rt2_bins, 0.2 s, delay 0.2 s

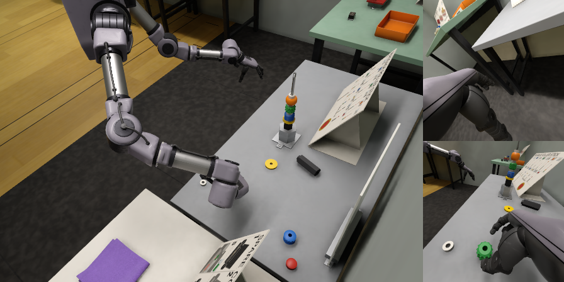R 301 -560 771, -25 34 -91, 86 51 -5, 36, tips 15 11 124, 24 81 125, 5 43 74, -11 40 66, -27 38 59. L 613 172 668, 0 0 -100, -100 0 0, 96, tips 15 12 123, 26 -105 124, 5 -106 125, -16 -106 122, -40 -102 103. Base. Camera 194 -1187 1705, 8 68 -73, 97 -21 -8

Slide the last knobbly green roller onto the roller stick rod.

0 127 131 120 128 128 128 178 128 129 128 128 127 128 128 128 128 128 128 128 128 128 128 128 128 128 128 128 128 0 128 128 128 128 128 128 128 128 128 128 128 128 128 128 128 128 128 128
